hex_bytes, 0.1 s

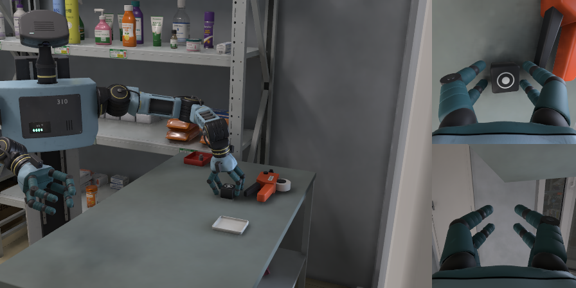R -352 442 989, 76 34 -56, 59 0 80, 33, tips 18 -25 131, 19 25 131, -19 25 131, -19 -25 131. L 57 589 1444, 21 97 14, 90 -13 -41, 58, tips 19 38 131, 19 -37 131, -19 -38 131, -19 37 131. Base. Camera 1436, 1 29 96, 100 -2 0

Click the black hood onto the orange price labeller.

800800800800800800B3580080080080080080080080080080080080080080080080080080085C8007AF80180084F80080084C8008007B4800800800800
